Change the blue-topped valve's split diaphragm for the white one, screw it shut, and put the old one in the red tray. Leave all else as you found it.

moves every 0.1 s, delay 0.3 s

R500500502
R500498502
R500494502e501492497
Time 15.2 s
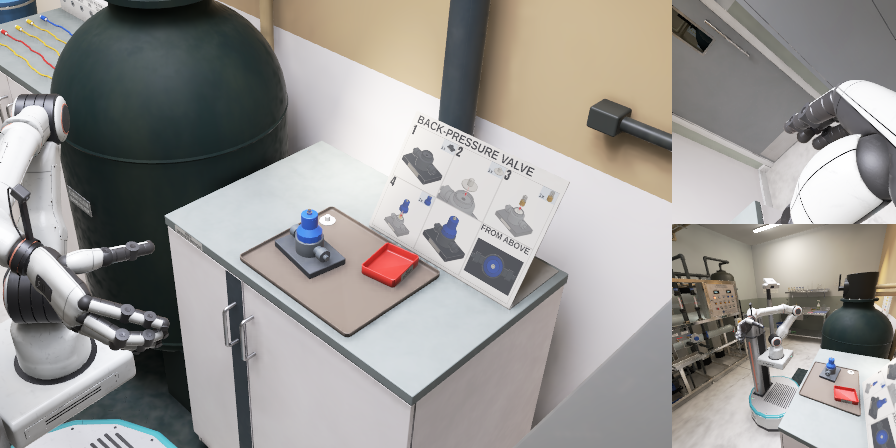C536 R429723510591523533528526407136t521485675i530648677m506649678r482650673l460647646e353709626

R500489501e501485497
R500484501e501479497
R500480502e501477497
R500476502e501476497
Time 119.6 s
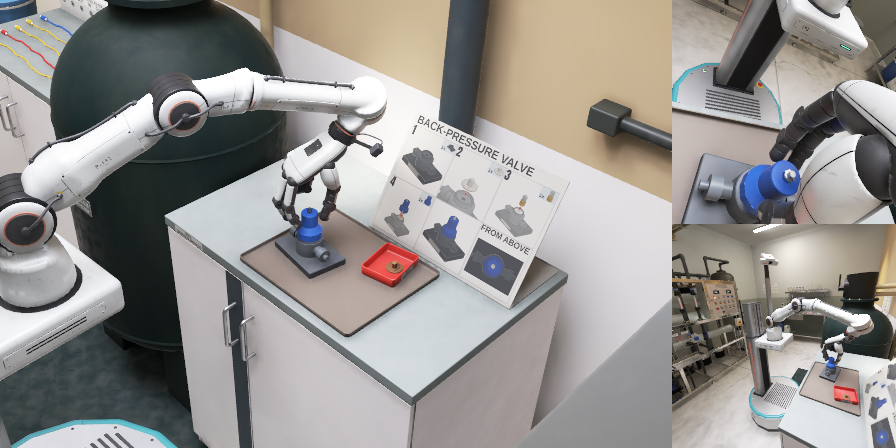C536 R490771629500600500405500469043t521534677i534598678m509598678r486557593l470556582e429686601

R499500503499453500500
R499499503498446500500
R499499502498447499500
R499500502499445500500
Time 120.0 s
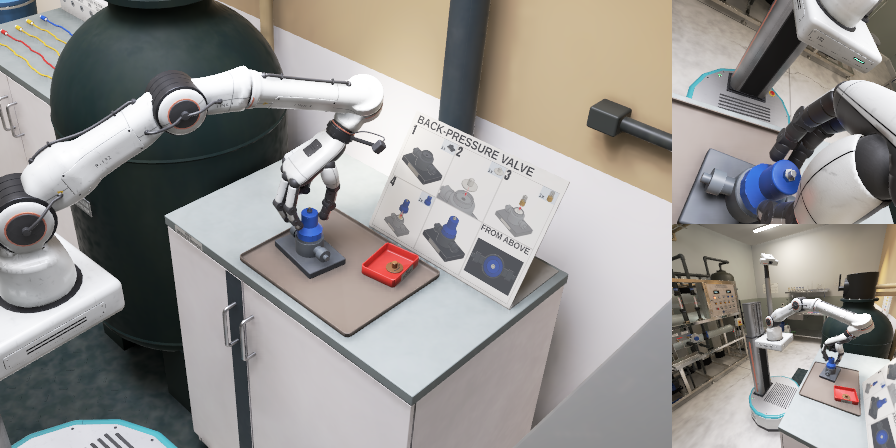C536 R490771629500600501413500451044t521534677i534599678m509599678r486557594l469556584e427684603

R499500502499446500500
R499500502499446499500
R499499502499446499500
R499499502499447499500
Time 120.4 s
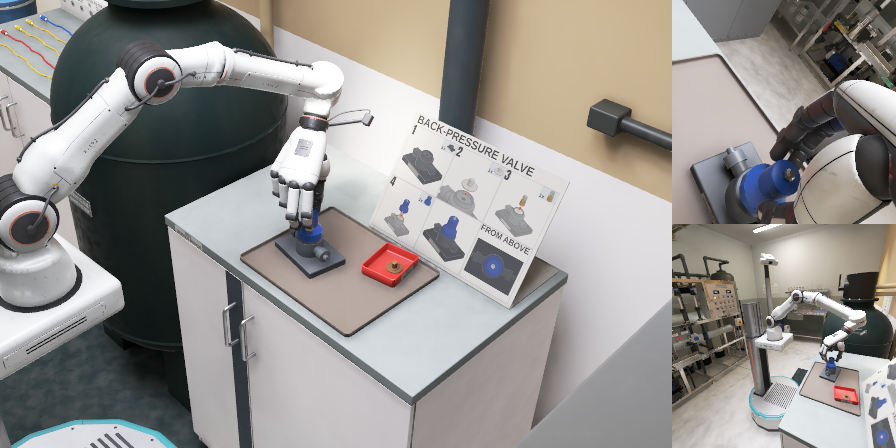C536 R490771629499600501475501403044t521534677i534599678m509599678r486557594l470556584e414670606

R499500502499450499500t500504500i500497500m500496500
R498501502499451499500i500496500
R498500501500451499500
R498500500500451500500t500504499i500499500r500500499
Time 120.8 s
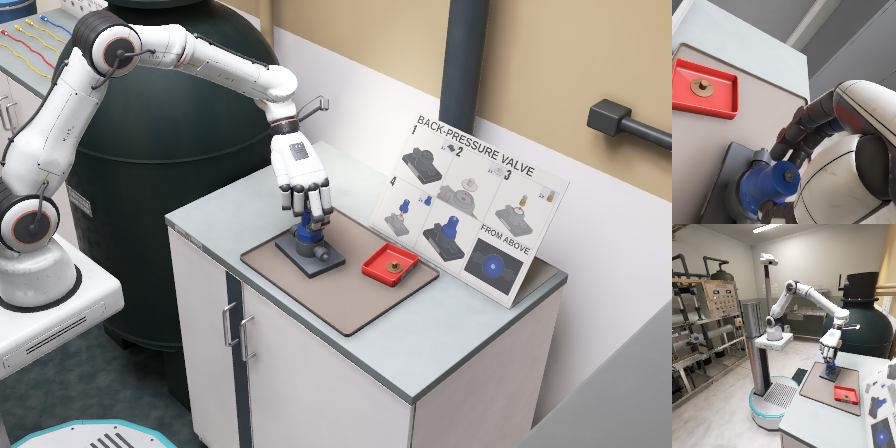C536 R490771629499600500553501415044t521534677i534599678m509599678r486557594l470556584e398654599

R498500500500454499500t500501500r500499500
R499500501501470499500t500505499i500498500m500497499r500500499
Rt501514497i499493499m500493498r500500496l500501497
Rt502522493i498489497m500489496l501500496
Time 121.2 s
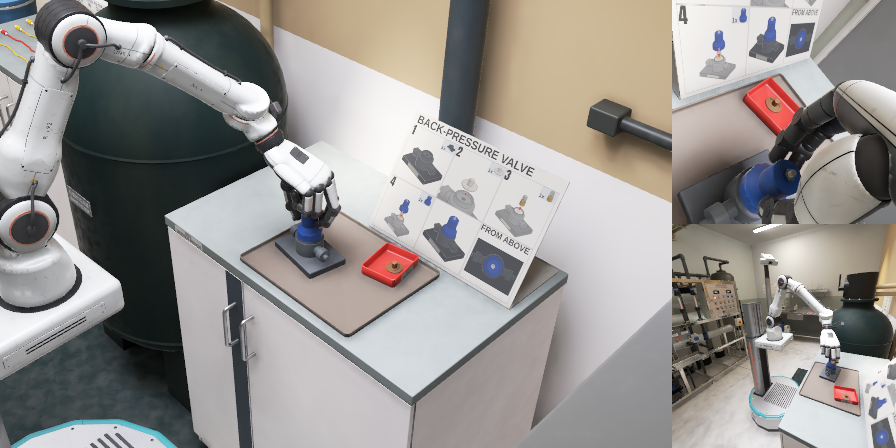C536 R489771629499600499596501473036t522538676i534596678m509595678r486557594l470556584e388644587

Rt502519495i499491498r500500496l501501496
Rt502527491i498487496m500486495r500500496l501501496
R501500501500502500500t503530490i498486496m499485494r500500496
R501500502500518500500t503533489i498484496m499483494r500501496l500501497
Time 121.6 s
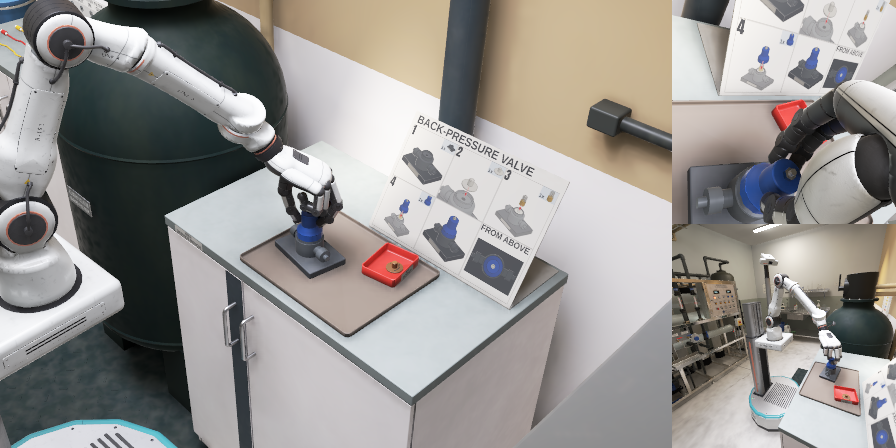C536 R489771629499600500600501500030t522542676i533593677m509593677r486557591l470556582e385643583

R501500502500537500500t503536487i498482495m499482493r500501496l500501497
R501500502500547500500t504536486r500501496l500501497
R501500502500549500500r500501496l500501497
R501500502499550500500t505537486l500501497
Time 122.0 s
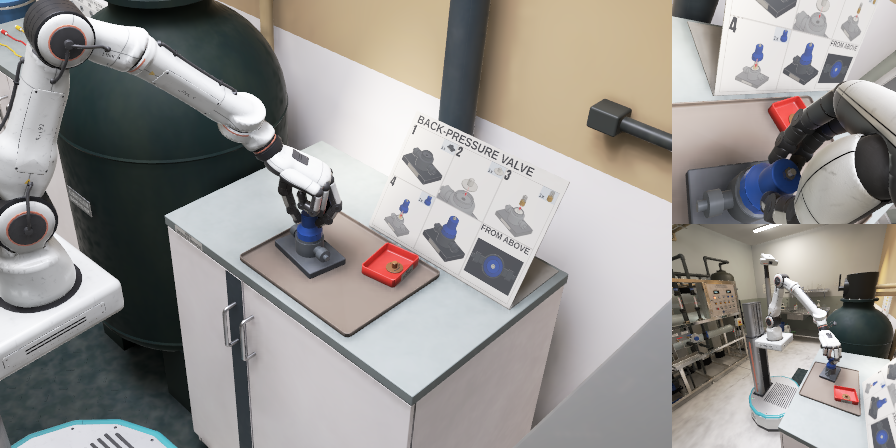C536 R489771629499600500599501488028t522543676i533592677m508592677r486557586l470557578e386643585

R501500502499550500500r499502497
R501500502500552501500
R501500501500553501500
R501500501500554501500r500502499
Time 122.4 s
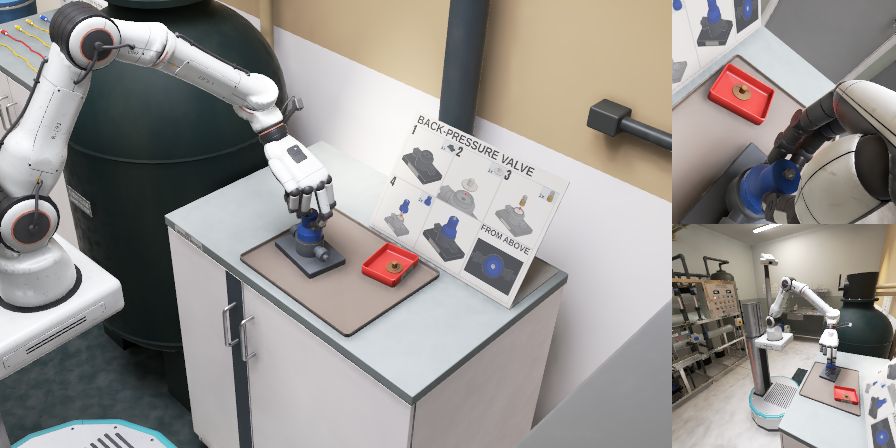C536 R489771629500600501567501426027t521543676i534591677m508591677r486558582l469559574e395650596

R501500501500554501500
R501500500500553501500
R500500500501553501500
R500501500501554500500
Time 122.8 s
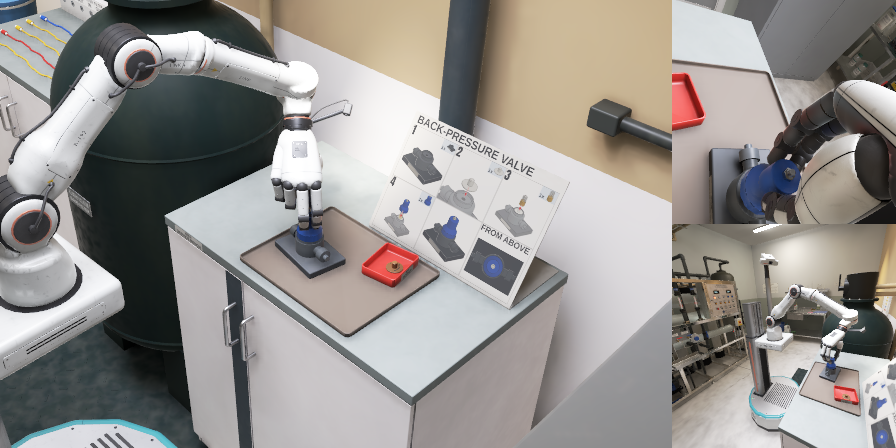C536 R490771629501600500495500400027t520543676i534591678m508592677r486560580l469559573e410665606

R500501500501555500500
R500500500501545501500t503521494i498491498m500491497
R499500501502523501500t501502500i500499500m500499500
Rt500499500i500501500m500501500
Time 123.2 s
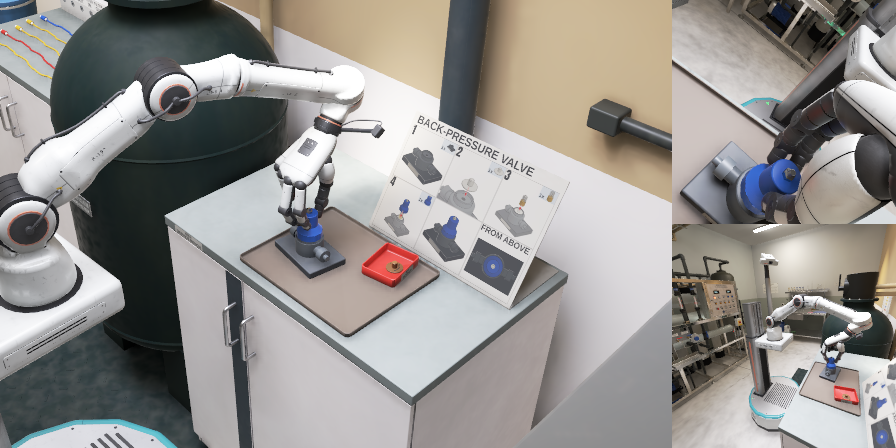C536 R490771629501600499425500434027t520543676i534591677m508591677r486561580l469559572e424682605

Rt501499500i500502500m500501500
R500501502500500500500t500499500i500502500m500502500
Rt500499500i500503500m500503500
Rt500494500i500505500m500506500r500499502l500499502
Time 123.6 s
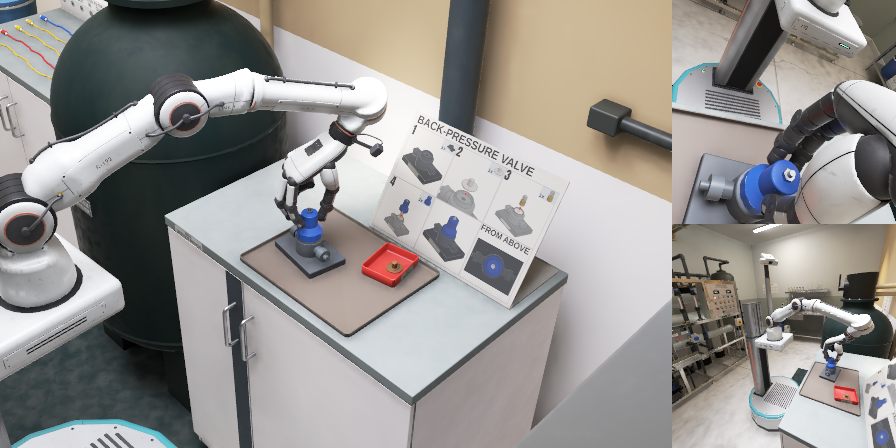C536 R490771629500600500405500470030t520540677i534592678m508592677r486561580l469559572e429686601

Rt501494500m501505500r500497509l500499505
Rt501496500m501502500r500499507l500498504
R500501501500490500500m501501500r500499504l501498507
R499501501500469500500i499501500r500500503l501499505
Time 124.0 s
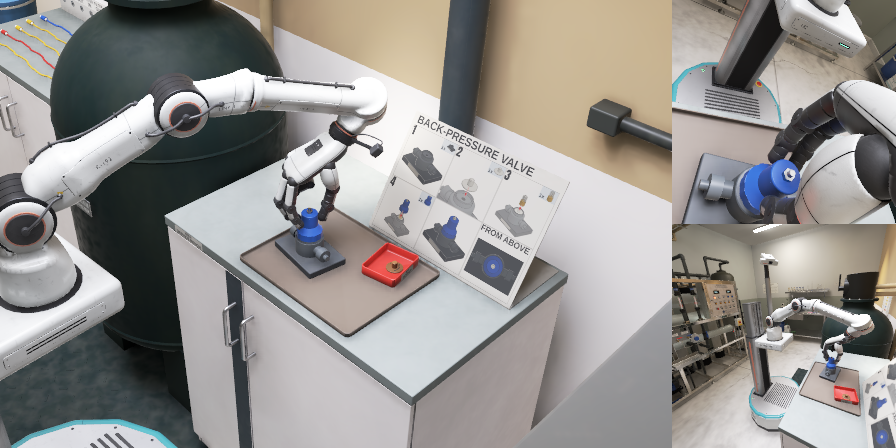C536 R490771629500600500405500470036t520538676i534596678m508596677r486561580l469559573e429686601

R499500503499452500500
R499499503499446500500r500500503l500500502
R499500502498446500500r500500503l500500502
R499500502498446500500
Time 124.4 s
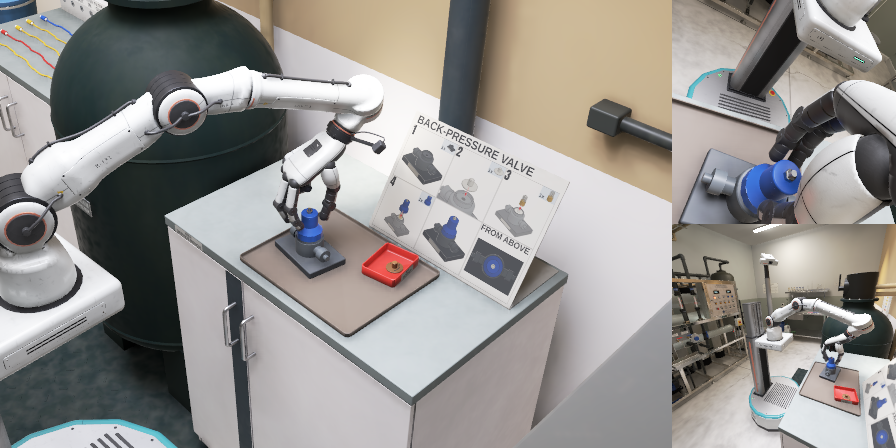C536 R490771629500600501413500451043t521534676i534598678m509599677r486559587l469556580e427684603

R499500503498447499500r500500503l501500502
R499499502499447499500r500499502l501499501
R498500502499446500500l501499501
R498500501499447499500r500499501
